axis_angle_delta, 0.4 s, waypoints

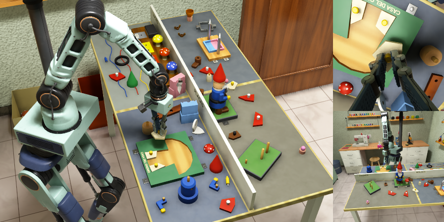R 359 173 120, 0 -1 -100, -98 21 0, 13. Base. Camera 868 -995 1441, -27 67 -69, 93 36 -2

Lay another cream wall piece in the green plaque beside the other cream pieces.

position: 4.8 -5.6 -2.6; rotation: -0.01 -0.01 1.00 23.1; gripper: 0.0
